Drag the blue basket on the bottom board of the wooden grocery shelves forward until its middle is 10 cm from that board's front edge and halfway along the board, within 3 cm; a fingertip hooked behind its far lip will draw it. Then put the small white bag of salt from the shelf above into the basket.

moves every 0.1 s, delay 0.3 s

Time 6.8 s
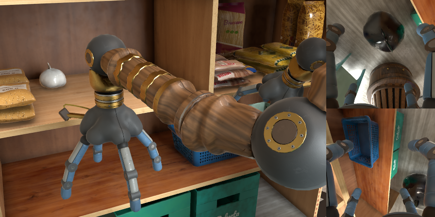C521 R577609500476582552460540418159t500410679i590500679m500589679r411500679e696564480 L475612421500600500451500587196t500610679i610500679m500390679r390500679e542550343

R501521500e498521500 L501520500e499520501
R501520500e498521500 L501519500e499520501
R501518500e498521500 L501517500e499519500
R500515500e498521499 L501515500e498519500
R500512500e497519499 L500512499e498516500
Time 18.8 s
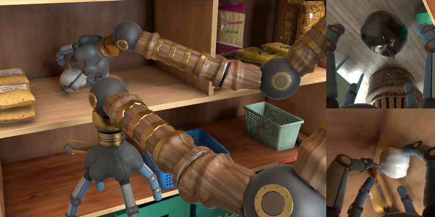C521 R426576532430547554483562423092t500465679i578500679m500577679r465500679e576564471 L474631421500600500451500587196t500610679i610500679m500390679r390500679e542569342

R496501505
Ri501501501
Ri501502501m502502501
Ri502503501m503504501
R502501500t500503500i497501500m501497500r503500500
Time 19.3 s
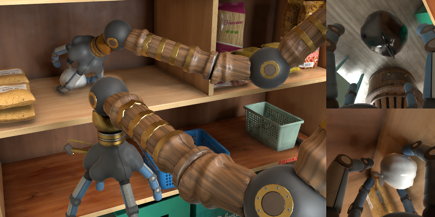C521 R423577535432550554484562423091t500465679i577499679m499576679r465500679e572560473 L474631421500600500451500587196t500610679i610500679m500390679r390500679e542569342

R504501500499499501500t500505500m501496500r505500500
R506501500t500505500i496501500r506500500
R507500500t500505500i495501500m501495500r506500500
R507500500t500505500i495501500m500495500r506500500
R505500500t500505500i495501500m500495500r506500500
R503500500t500505500i495500500m500495500r506500500
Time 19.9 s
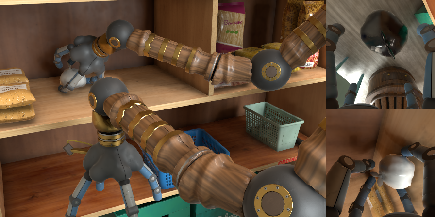C521 R425578535431550553485561422082t500471679i572499679m500572679r471500679e573562473 L474631421500600500451500587196t500610679i610500679m500390679r390500679e542569342

R502500500t500505500i495500500m500495500r506500500
Rt500505500i495500500m500495500r506500500
R501500500t500505500i495500500m500495500r506500500
R501501500t500506500i495500500m500495500r507500499
Rt500506500i494500500m500495500r508500499
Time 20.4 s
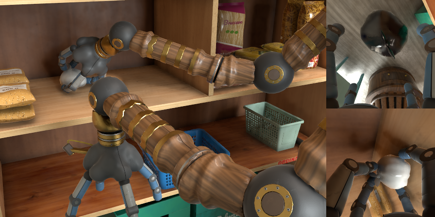C521 R426578535431550553484561422066t500479679i565500679m500564679r480500680e575563473 L474631421500600500451500587196t500610679i610500679m500390679r390500679e542569342

R501502501t500507499m500494499r508500498
Rt500508498i494500499r509500498
Rt500503498i494500499m500494500r504500498
Ri494500499
hold
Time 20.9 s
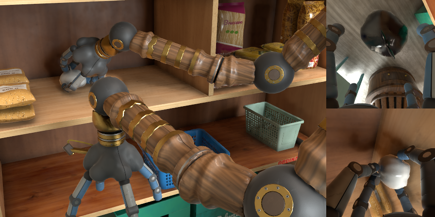C521 R426579535431549553484561422056t500484680i562500679m500560679r484500681e575563473 L474631421500600500451500587196t500610679i610500679m500390679r390500679e542569342

Rt500502499m500494500
Rm500494499
Ri494501500m500493499
Ri499501500
hold
Rt500505498i495501499r507501497
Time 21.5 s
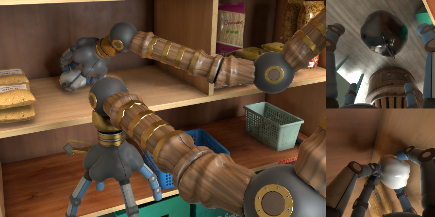C521 R426579535431550553484561422053t500483680i561499680m499556679r483499681e575563473 L474631421500600500451500587196t500610679i610500679m500390679r390500679e542569342

Rt500510495i486501497m501488497r515501492
Rt500514492i478501495m501480494r521501487
Rt500514492i478501495m501479494r522501487
Rt500512493
Rm500484495
R502499500t500510495i485500496r516499490
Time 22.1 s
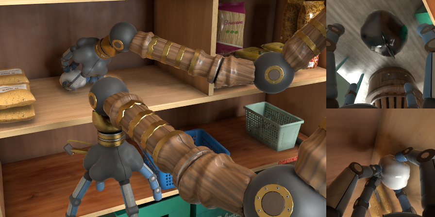C521 R426579535431550553484561422041t500488677i553499678m500549678r490501677e575563473 L474631421500600500451500587196t500610679i610500679m500390679r390500679e542569342

hold
Rm501486496
Rt500510495i485501496m501485496r517498490
hold
hold
